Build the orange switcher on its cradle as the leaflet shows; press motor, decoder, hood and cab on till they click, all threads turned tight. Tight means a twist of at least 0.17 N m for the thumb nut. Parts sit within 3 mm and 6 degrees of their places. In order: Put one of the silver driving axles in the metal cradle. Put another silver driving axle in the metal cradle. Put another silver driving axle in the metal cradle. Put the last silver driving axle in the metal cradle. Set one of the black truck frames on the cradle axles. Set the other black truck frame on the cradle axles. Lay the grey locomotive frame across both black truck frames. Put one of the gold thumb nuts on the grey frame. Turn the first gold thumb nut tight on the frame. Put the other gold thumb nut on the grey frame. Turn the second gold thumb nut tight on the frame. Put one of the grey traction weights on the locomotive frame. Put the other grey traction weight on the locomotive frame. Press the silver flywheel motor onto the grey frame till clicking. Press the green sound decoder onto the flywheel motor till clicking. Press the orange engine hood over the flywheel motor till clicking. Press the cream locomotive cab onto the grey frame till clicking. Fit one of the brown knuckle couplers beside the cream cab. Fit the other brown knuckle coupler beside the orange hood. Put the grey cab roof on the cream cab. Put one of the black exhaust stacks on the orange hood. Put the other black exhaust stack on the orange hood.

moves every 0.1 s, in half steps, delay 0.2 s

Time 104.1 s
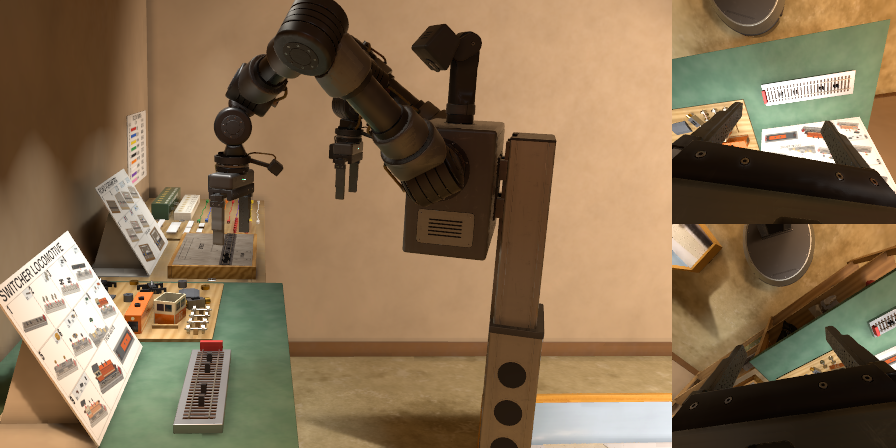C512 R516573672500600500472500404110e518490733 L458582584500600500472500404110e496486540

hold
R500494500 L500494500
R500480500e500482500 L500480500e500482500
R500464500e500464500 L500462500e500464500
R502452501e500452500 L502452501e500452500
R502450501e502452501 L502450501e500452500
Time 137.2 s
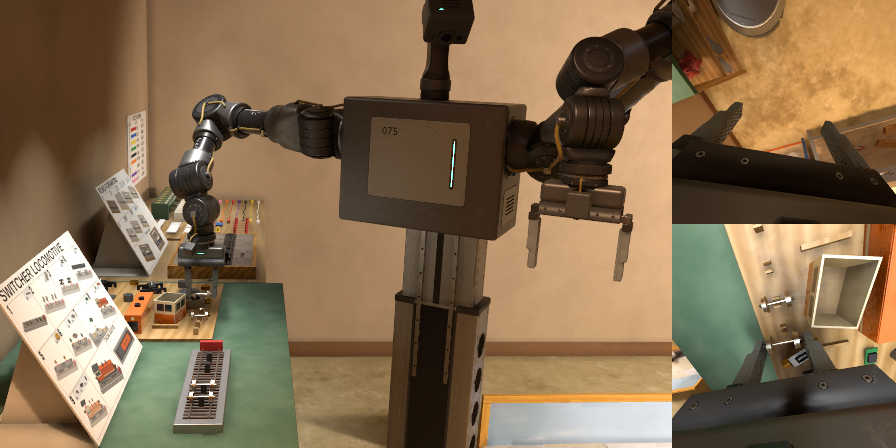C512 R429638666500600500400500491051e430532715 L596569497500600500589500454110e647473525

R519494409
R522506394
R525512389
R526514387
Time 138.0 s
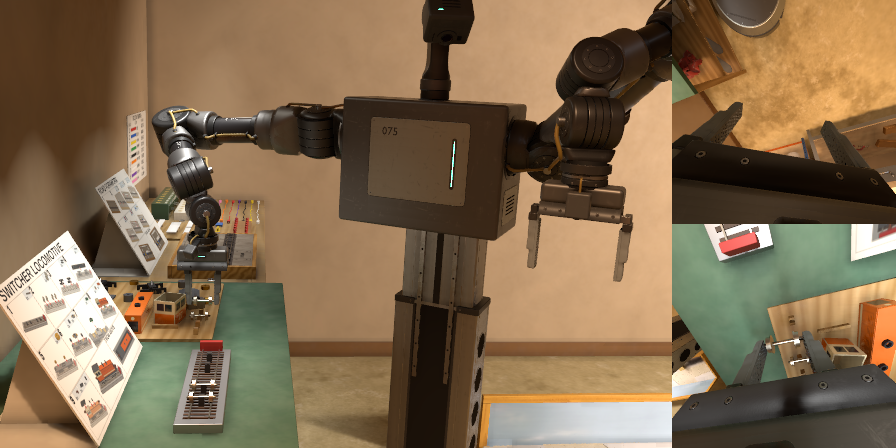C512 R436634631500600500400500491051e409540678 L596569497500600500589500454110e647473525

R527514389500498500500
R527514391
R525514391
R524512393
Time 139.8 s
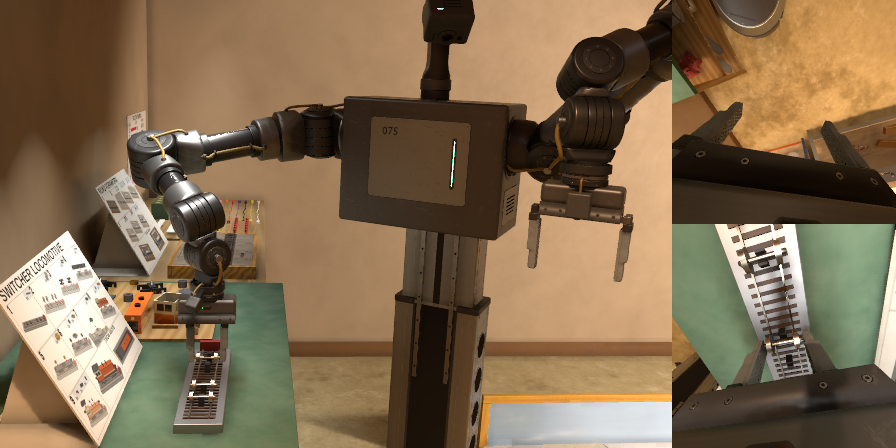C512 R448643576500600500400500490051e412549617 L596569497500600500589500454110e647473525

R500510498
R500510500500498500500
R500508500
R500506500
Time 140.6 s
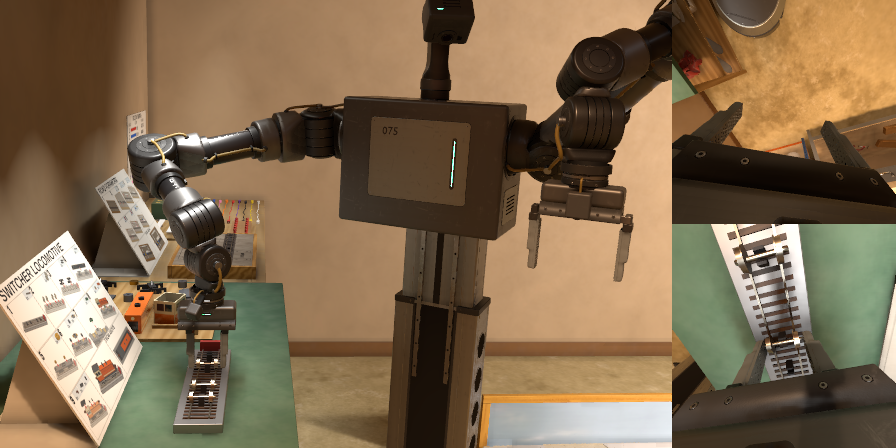C512 R448646576500600500401500489051e412551617 L596569497500600500589500454110e647473525

R502502500500500500511
hold
hold
hold
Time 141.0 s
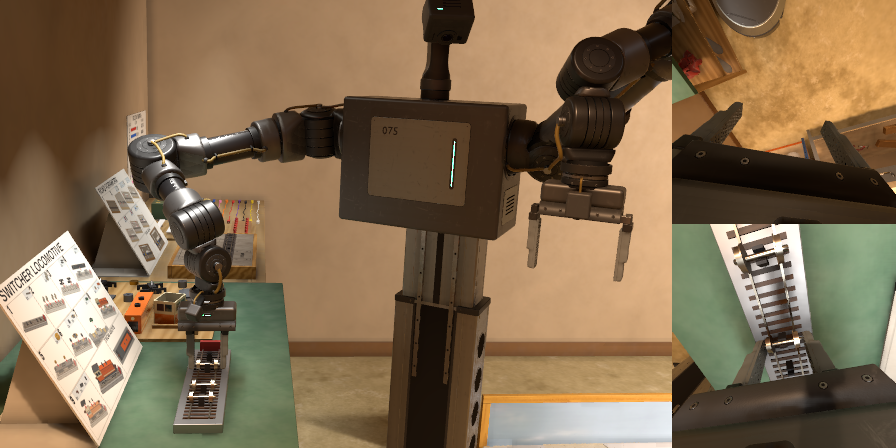C512 R448647576500600500401500490052e413551617 L596569497500600500589500454110e647473525

hold
hold
R499490502
R497478505500500500508
R493466514500502500500
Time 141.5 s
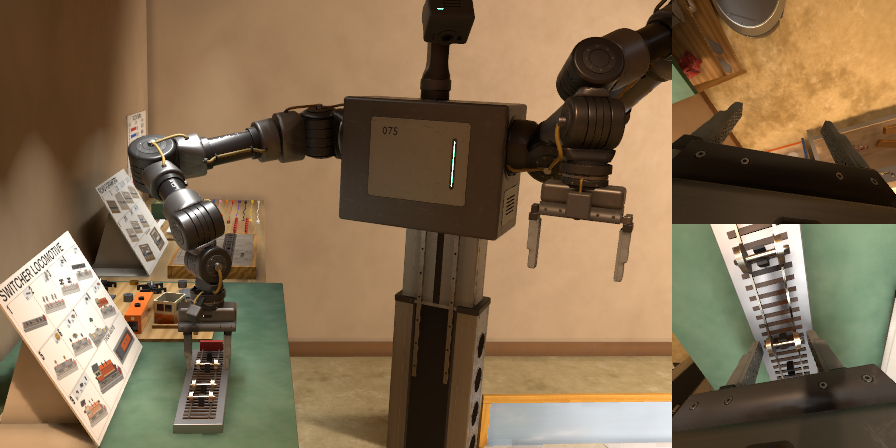C512 R448647576500600500401500489062e413551617 L596569497500600500589500454110e647473525

R486460528500504500500
R475460551500506500500
R465468574500508500500
R457476593500512500500
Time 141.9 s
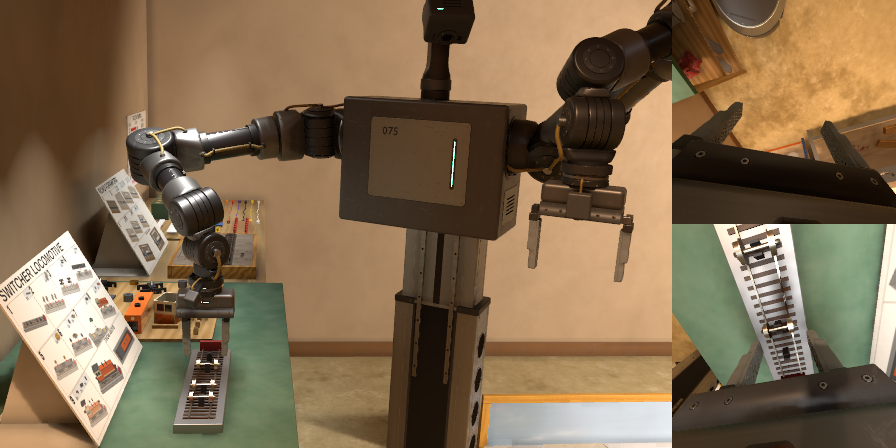C512 R446640580500600500400500491062e411548620 L596569497500600500589500454110e647473525

R453484602500512500500
R450486607500512500500
R450488607500512500500
R451488604502512500500
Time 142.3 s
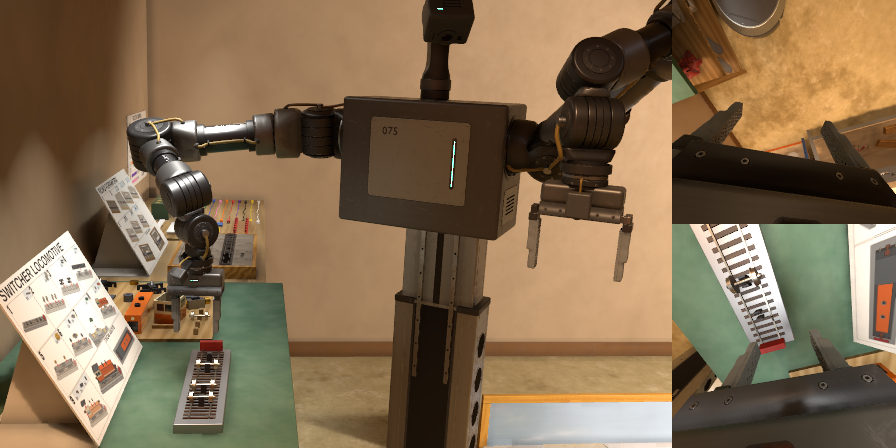C512 R437635599500600500400500499070e406543641 L596569497500600500589500454110e647473525

R451488604502512500500
R451488604500512500500
R450488607500512500500
R450486607500510500500
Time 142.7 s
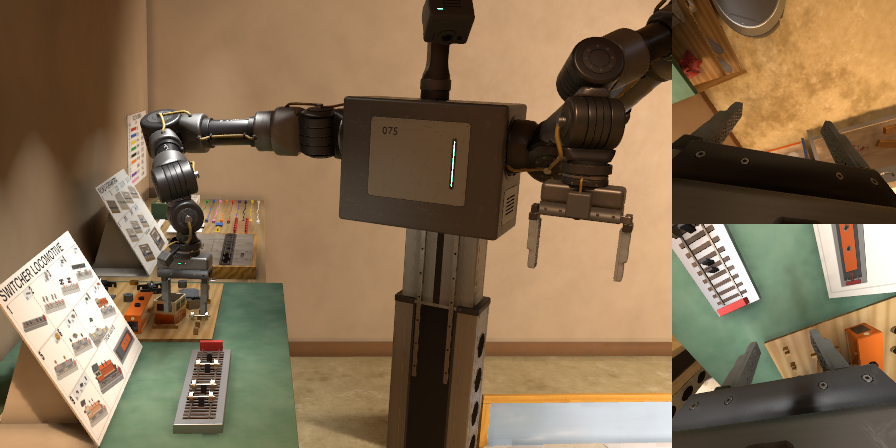C512 R427633620500600500400500507070e406540668 L596569497500600500589500454110e647473525

R453488602500508500500
R456492591500508500500e549488593
R464496579e545494574
R471500560502504500500e535496551
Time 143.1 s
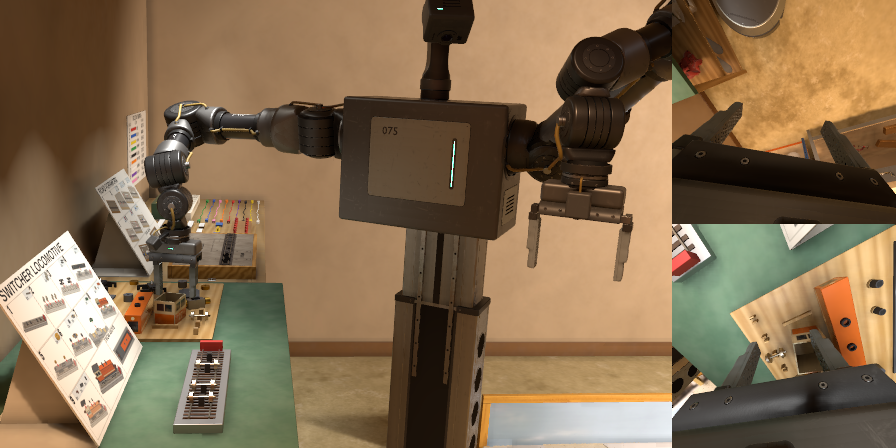C512 R418631641500600500401500514070e415535693 L596569497500600500589500454110e647473525

R479504542502504500500e520494530
R487508524e510496514
R495508512e506498507
R499504504e501500504
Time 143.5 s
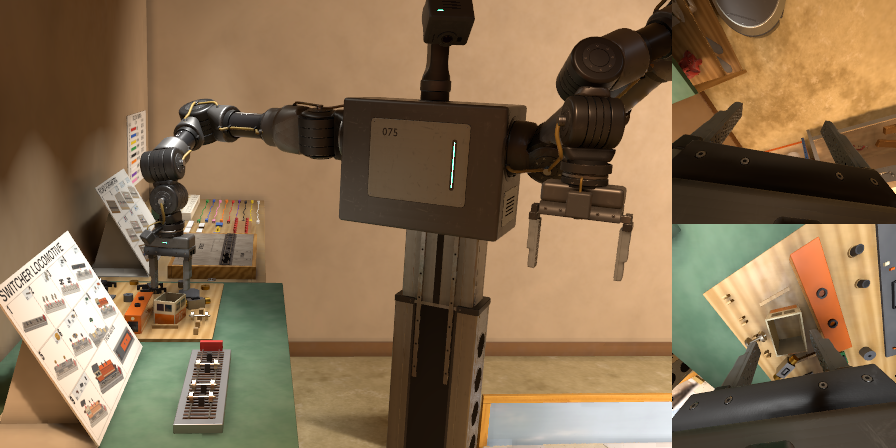C512 R412631652501600500401501517070e421534705 L596569497500600500589500454110e647474525

R500502500e500500500
Re500502502
R500502500
hold
R500500500
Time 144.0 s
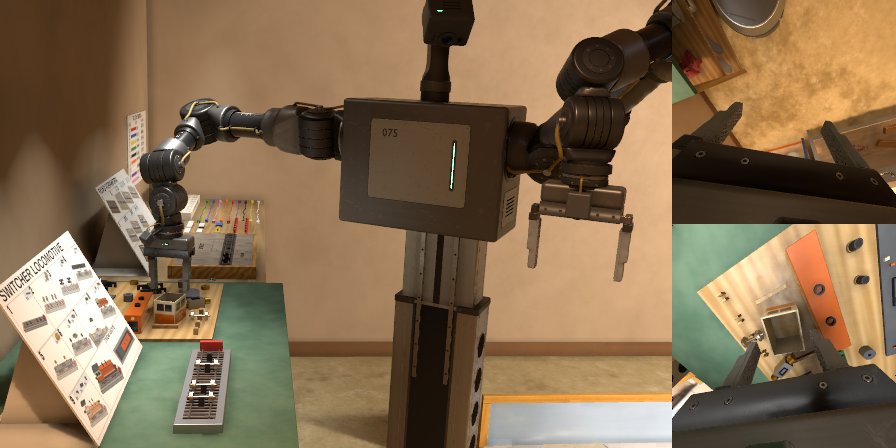C512 R412632653501600500402501517070e422534705 L596569497500600500589500454110e647474525

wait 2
R500518500
R500538500
R498552500
R500552500
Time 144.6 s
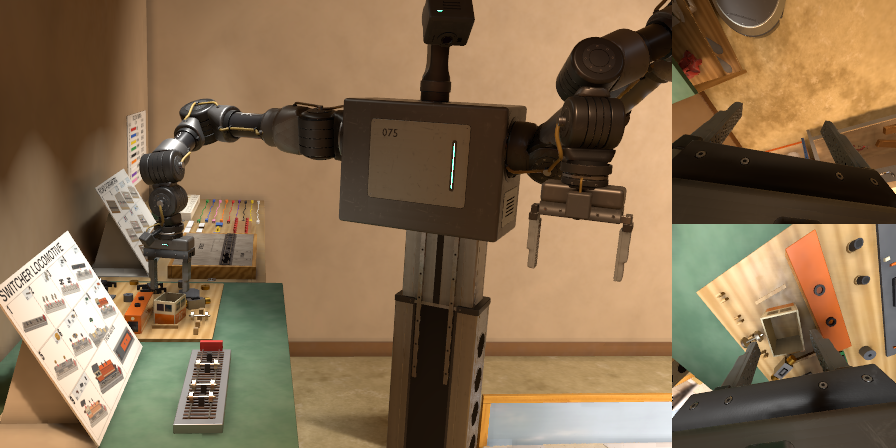C512 R412633653501600500402501517070e422534705 L596569497500600500589500454110e647474525

R500538500499500502500
R500522500
R500508500
hold
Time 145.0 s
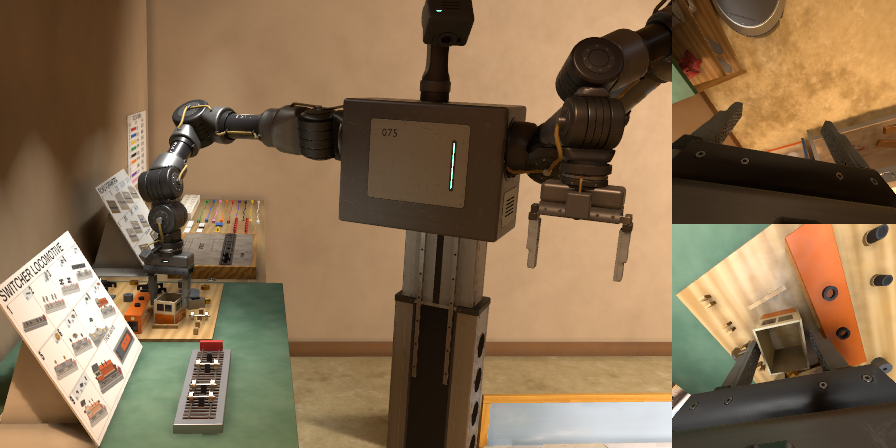C512 R412643653501600501401500517070e419536701 L596569497500600500589500454110e647474525

hold
R500500500500500500472
hold
hold
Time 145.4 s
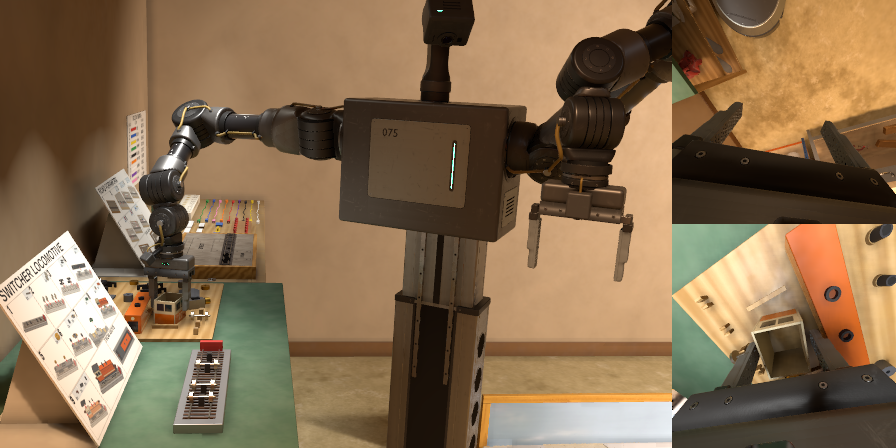C512 R412644653500600500402500517070e419536700 L596569497500600500589500454110e647474525

hold
hold
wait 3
R500486502
R501474506
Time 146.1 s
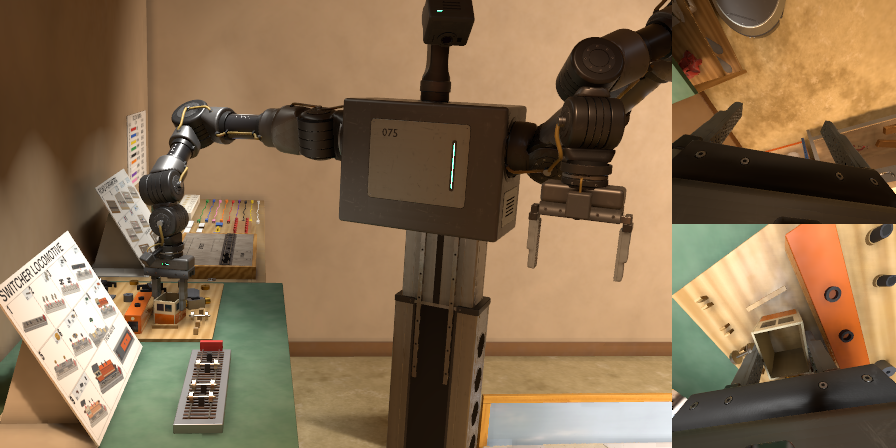C512 R412644653500600500401500517053e419536700 L596569497500600500589500454110e647474525

R505482519
R509498531
R507506529
R505506519
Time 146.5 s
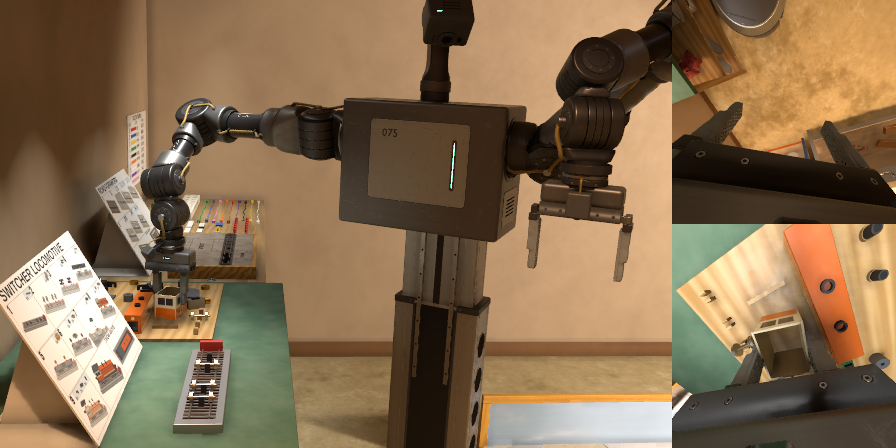C512 R412641657500600500402500517053e421534704 L596569497500600500589500454110e647474525

Re506504509 Le500500498
hold
hold
hold
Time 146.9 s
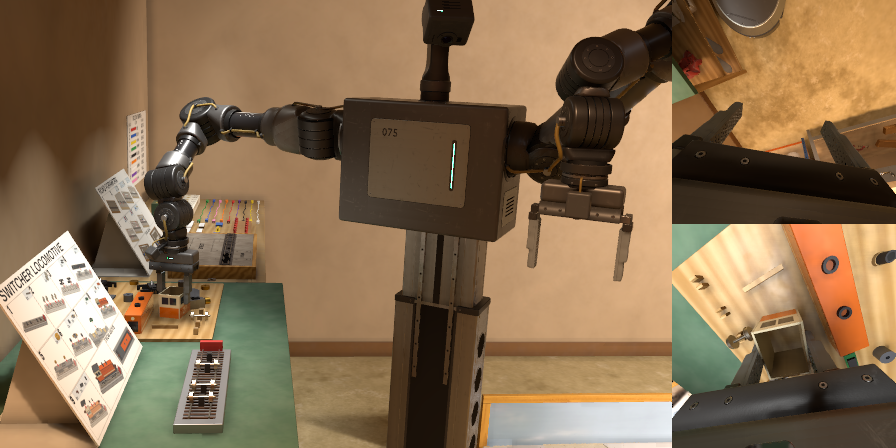C512 R413642659500600500402500517053e422534706 L596569497500600500589500454110e647474525

R500504502
R500508500
R500510500
R500510500500500500511
hold
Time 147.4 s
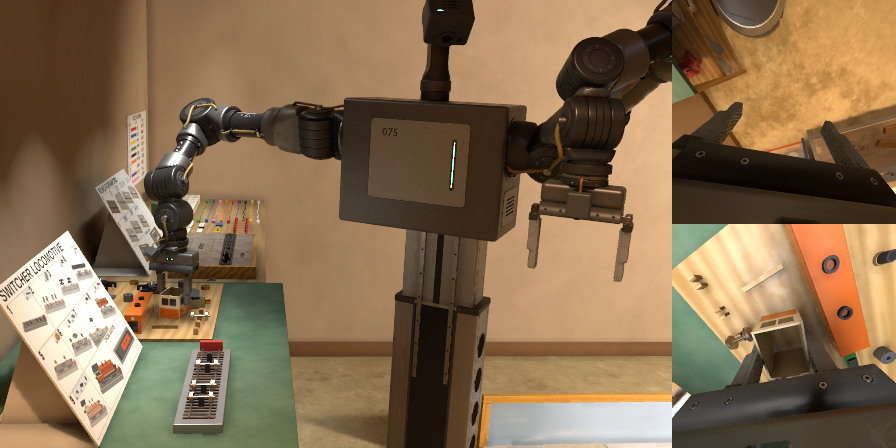C512 R413643659500600500402500517053e422535706 L596569497500600500589500454110e647474525

hold
hold
hold
hold
R500494500
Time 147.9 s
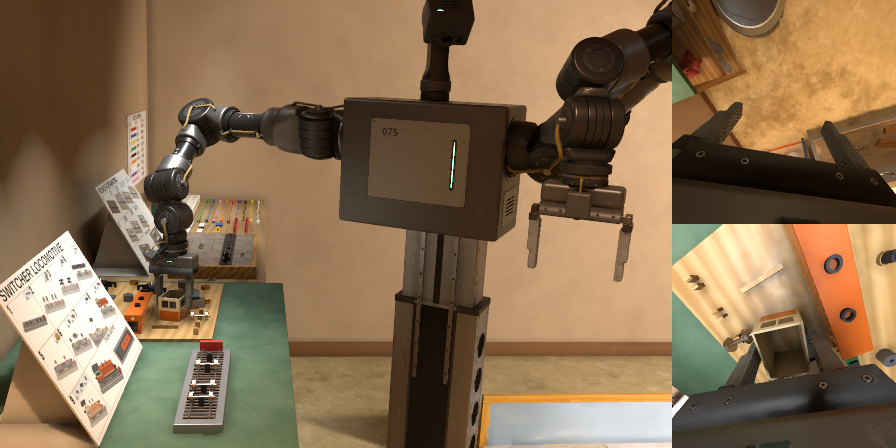C512 R413644659500600500402500517064e422535705 L596569497500600500589500454110e647474525

R500484500500500500506
R500468500
R500456500
R500452500
R502456500
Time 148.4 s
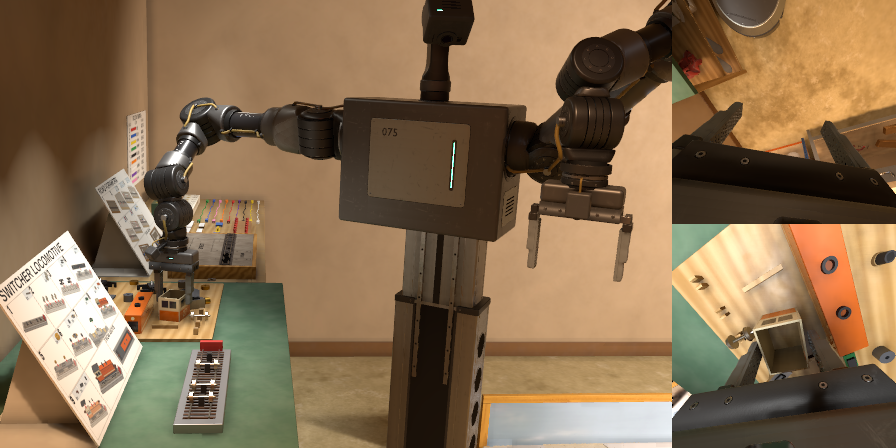C512 R413641659500600500402500517065e423534707 L596569497500600500589500454110e647474525

R500470500
R500482500
hold
hold
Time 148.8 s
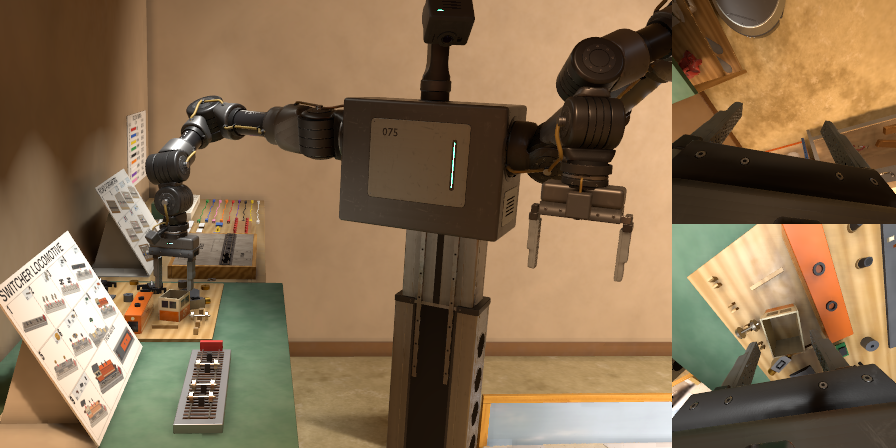C512 R413632659500600500402500517070e426533710 L596569497500600500589500454110e647474525

R500502500
hold
R500502500
hold
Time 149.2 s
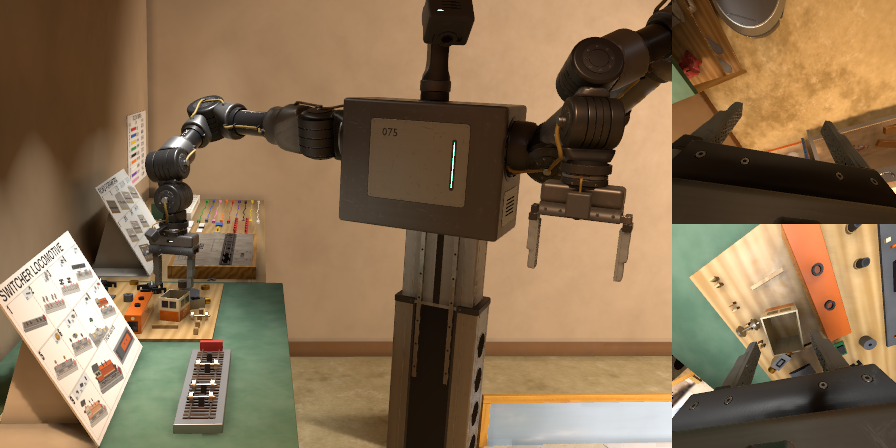C512 R413632659500600500402500517070e426532710 L596569497500600500589500454110e647474525

hold
hold
R500520500
R500540500e491512488 Le500500498
R500552500
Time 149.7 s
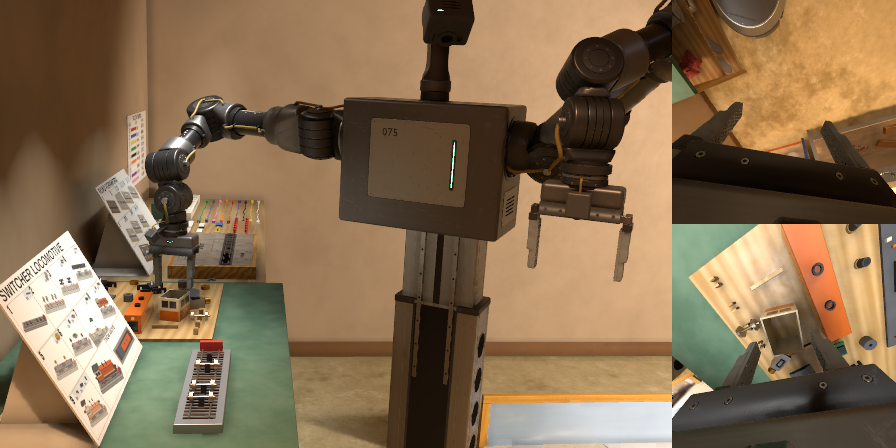C512 R413633659500600500402500517070e425533710 L596569497500600500589500454110e647474525

R500550500
R502538500
R500522500
R500508500
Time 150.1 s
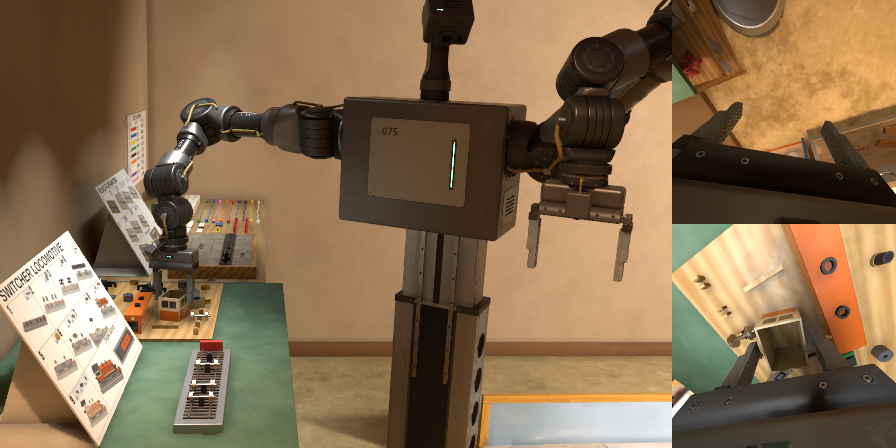C512 R413642659500600500402500517070e423534707 L596569497500600500589500454110e647474525

hold
hold
R500500500500500500472
hold
hold
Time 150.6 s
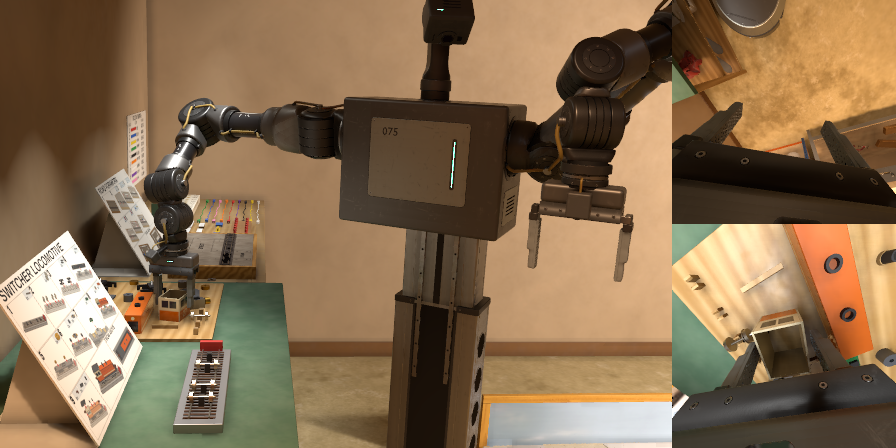C512 R413644659500600500401500517070e422535705 L596569497500600500589500454110e647474525

hold
hold
hold
hold
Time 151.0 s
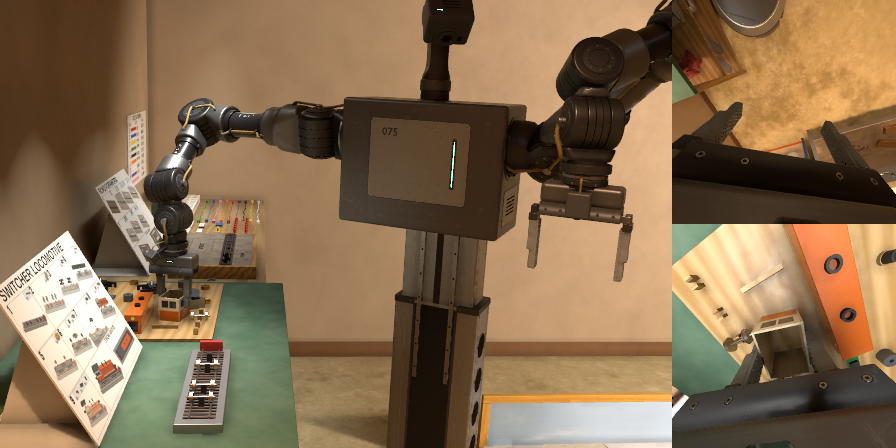C512 R413644659500600500401500517053e422535705 L596569497500600500589500454110e647474525

hold
R500486498
R499474494
R498482482
R495498470
R493506471
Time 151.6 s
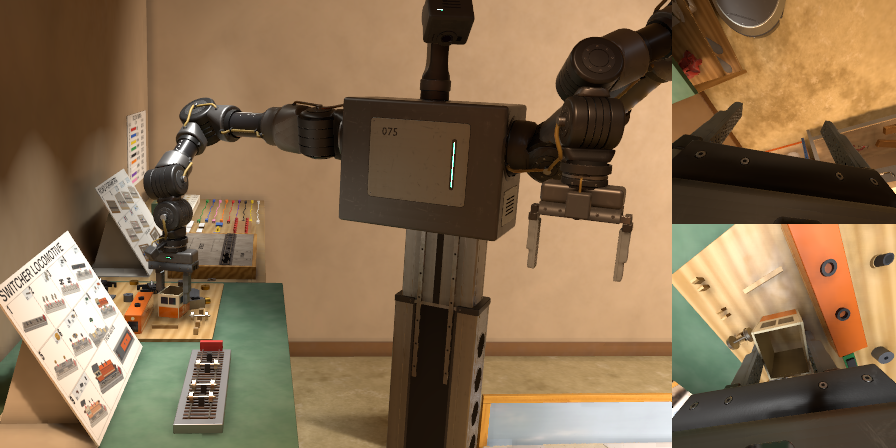C512 R413641658500600500402500517053e422534706 L596569497500600500589500454110e647474525

R495506479
R498504490
hold
hold
